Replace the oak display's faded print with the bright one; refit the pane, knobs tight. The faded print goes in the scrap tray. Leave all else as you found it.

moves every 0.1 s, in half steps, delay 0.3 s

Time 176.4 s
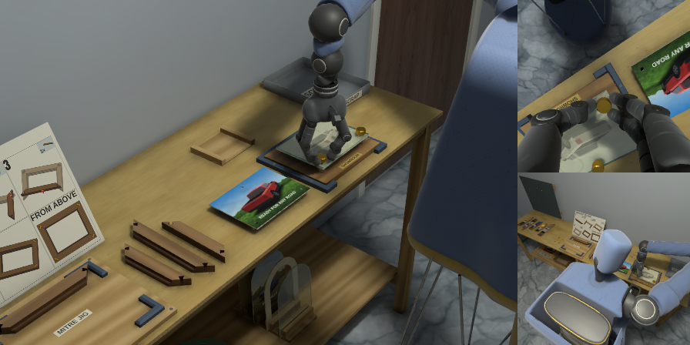C535 R545802701500600500404500472018t500476677i515517678m485517678e607675778

R501498496500492500500t500512496i500493496m500491497
R502498498500458500500e507496503
R502496498500422500500i500492497
R499496496500404500500e502490498
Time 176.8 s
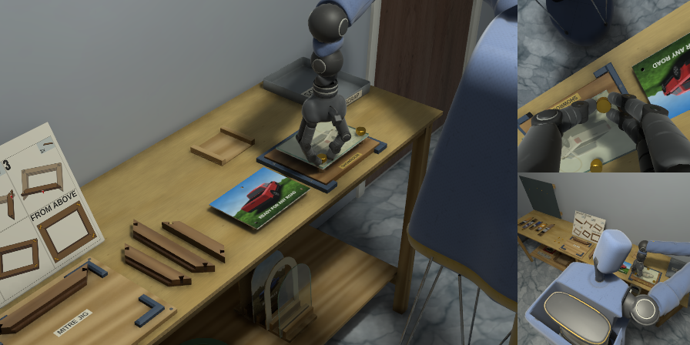C535 R545802701500600501405500470016t500477677i515516678m485515678e607675777

R499496496500400500500t500511496i500490497m500491497
R500496498500400500500t500513495i500489496m500490496e504492499
R502496498500400500500t500514495m500489496
R502496498502400500500e499488496
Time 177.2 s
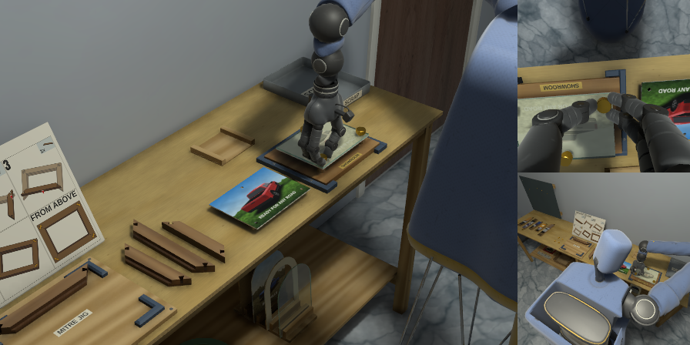C535 R545802701500600500435500424014t500478676i515516678m485515678e607673777

R500496498502400500500
R500496498500400500500e501488496
R502496498500400498500
R502496498500400500500
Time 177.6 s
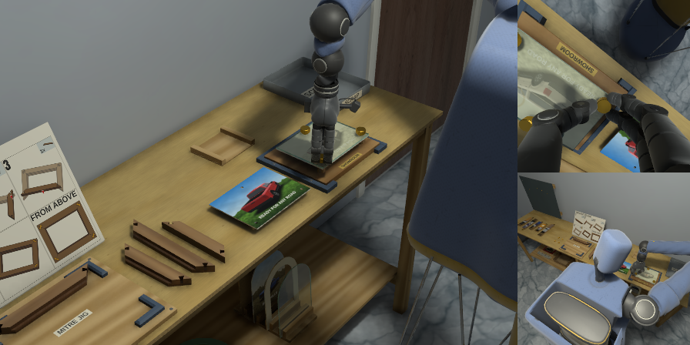C535 R545802701499600500501500400014t500479676i515515678m485514678e607671776

R500496498500400500500e504488499
R500496498500398500500
R500496498502398500500
R500496498502400500500e497484494
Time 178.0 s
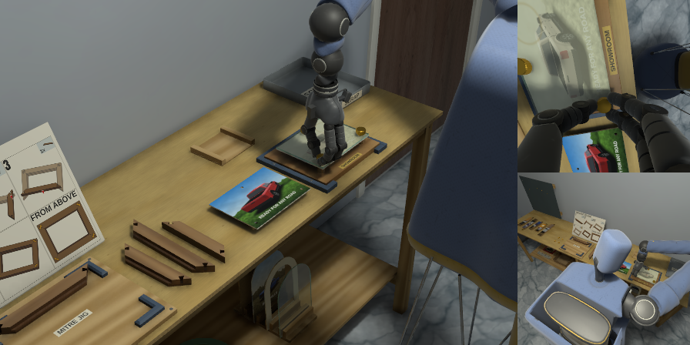C535 R545802701500600499567500426014t500478676i515515678m485514678e606668776

R500496498500402500500
R500496498500400500500
R500496498500400500500e499484494
R500496498502400500500
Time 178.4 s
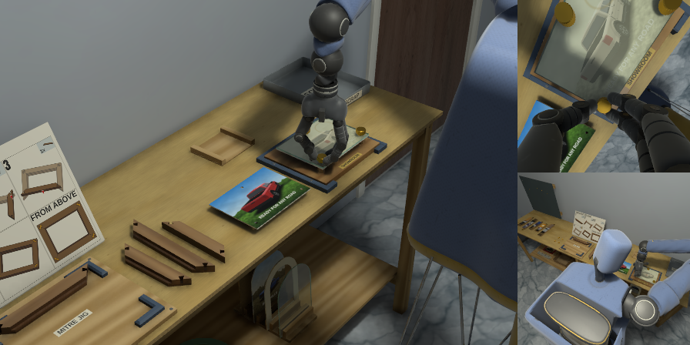C535 R545802701500600499600500490014t500479676i515515678m485515678e605665774

R500496498502398500500
R500496498500400500500
R500496498500400500500e502486498
R500496498500400500500
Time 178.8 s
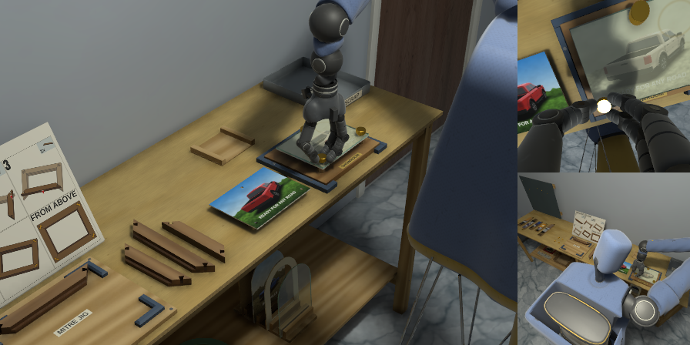C535 R545802701501600500581500559014t500479676i515515678m485514678e604661772

R500496498500400500500e499484494
R500498498500400500500
R500498498500400500500
R500498498500400500500e499488494
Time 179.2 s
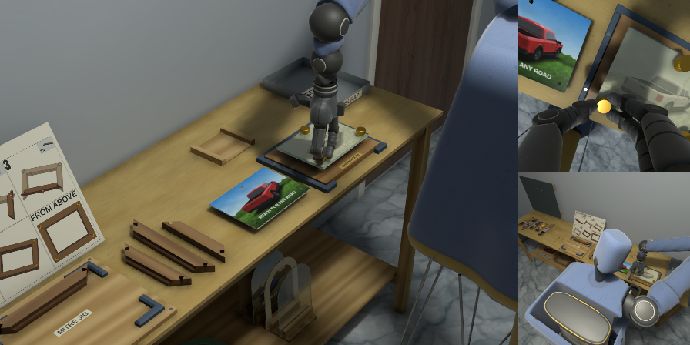C535 R545802701500600500521500598014t500479676i515515678m485514678e603658771

R500494498500418500500
R500490498502456500500
R500488498
R501488496500500500500t500512495i500491496m500491496
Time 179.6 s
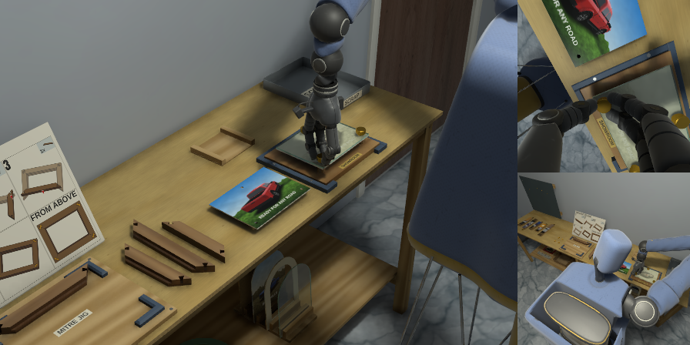C535 R545802701500600500451500587014t500479676i515515678m485514678e602655770

R502490498t500509496i500493497m500493497
R502494498
Rt500509497
hold
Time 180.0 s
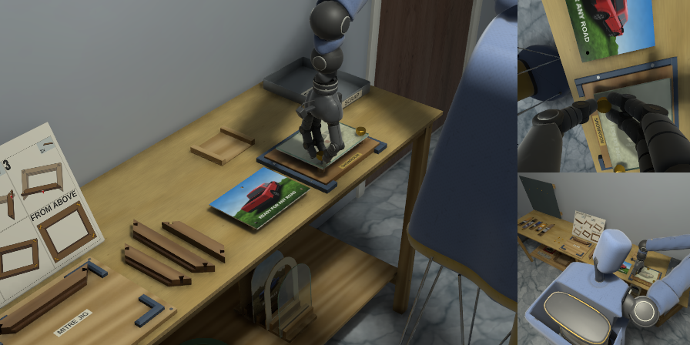C535 R545800701500600500442500581014t500479676i515515678m485514678e602653769

hold
R498482500500524500500
R495466505500552500500
R486464523500576500500t500511496i500492497e528490509
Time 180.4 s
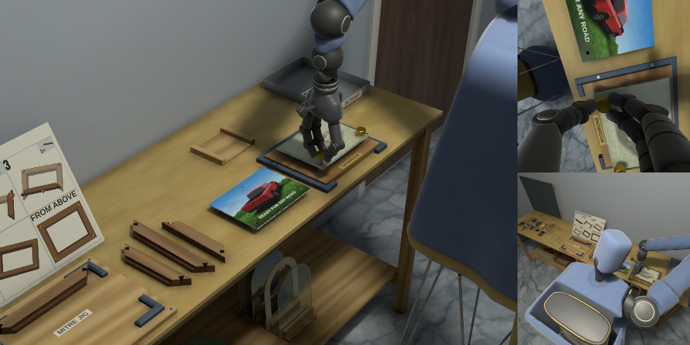C535 R545800701500600500442500581014t500478676i515515678m485515678e603653769

R476474539500592500500t500512496i500491497m500491497e529500513
R469486552500600500500t500513495i500490496m500490496e527512517
R466496559500602500500t500514495i500489496e526522520
R462498562500602500500e522526519
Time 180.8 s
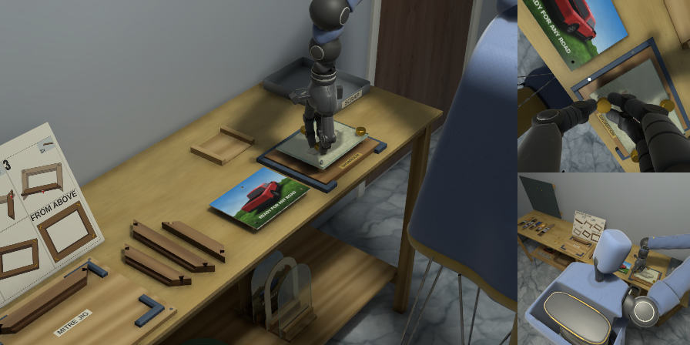C535 R543795703500600500471500596014t500478676i515515678m485515678e606651770

R462496562502602502500e517524515
R462496562502602502500e515526516
R462496562502602500500e513530516
R462498562500602500500e511530514
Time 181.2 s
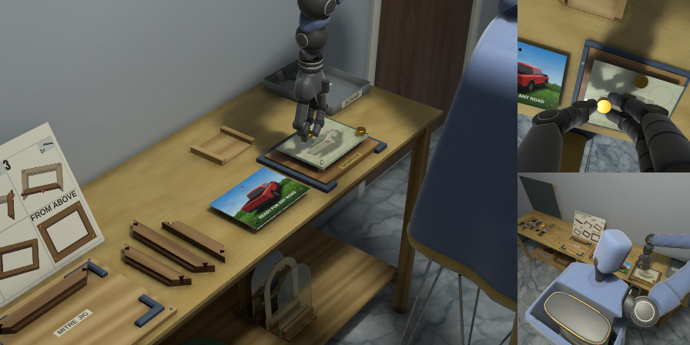C535 R535794717501600499551501586014t500479676i515515678m485515678e611654773

R464498563502602502500e508528513
R464496561502602502500e506528511
R462496560502602502500e502530510
R462496562502602500500e497532509
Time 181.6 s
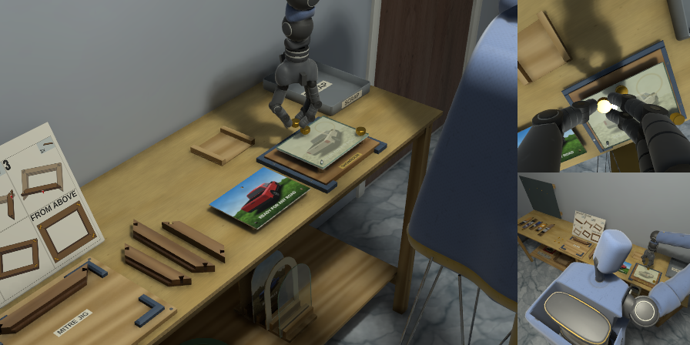C535 R527794731501600499596500529014t500479676i515515678m485515678e614659776

R462498562502602500500e495532507
R462504562502602502500e495534507
R464516559502598502500e491544508
R473546543500574502500e485554507
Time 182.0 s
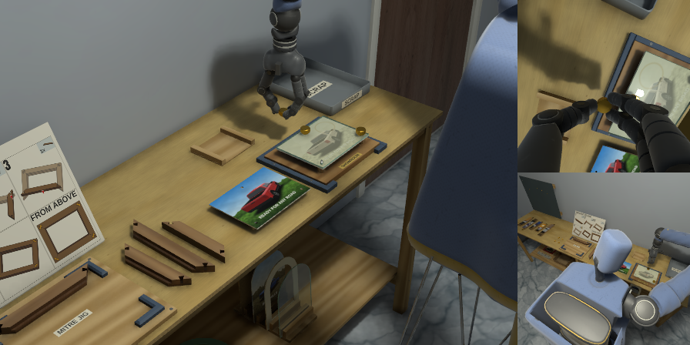C535 R519794745500600499590499456014t500479676i515515678m485515678e614665778

R484578525500546500500e481562505
R494580511502520500500
R498564502502506502500
R501540496
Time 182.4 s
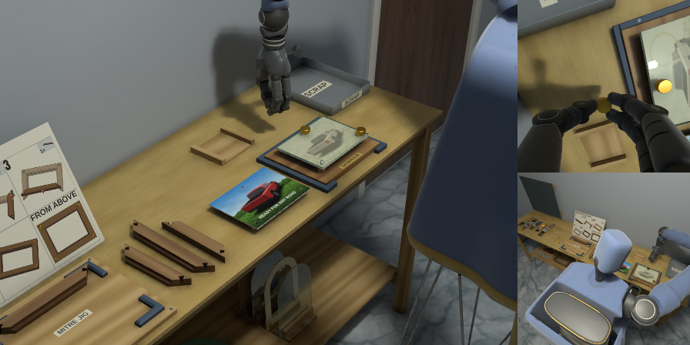C535 R513801756500600499548499412014t500479676i515515678m485515678e612673779

R503522495
R501508496t500511496i500491497m500491497
Rt500509497i500493498m500493498
hold
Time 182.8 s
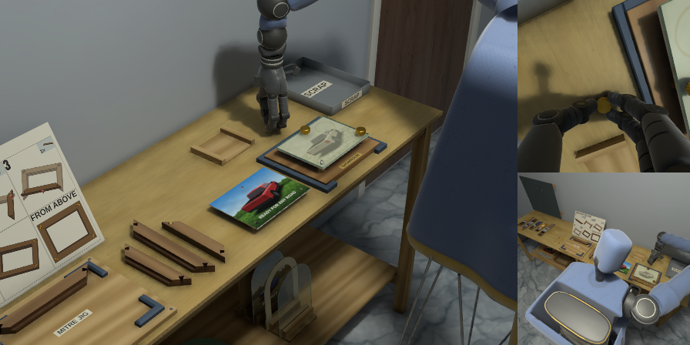C535 R512814757500600499543499410014t500479676i515515678m485515678e609682780

Ri500492497
Rt500507498i500494498m500494498
R500496498500498500500t500502499i500498499m500498499
Rt500499500i500501500m500501500
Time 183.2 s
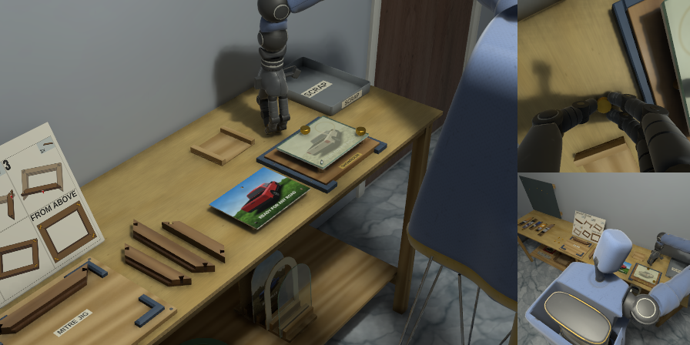C535 R512815757500600499543500410014t500479676i515516678m485515678e609683780

R500496498500498500500t500498500i500502500m500502500
R502492498502498500500t500497500i500503500m500503500
R502472498t500496500i500504500m500504500
R499446496500504500500t500488500i500514500m500515500
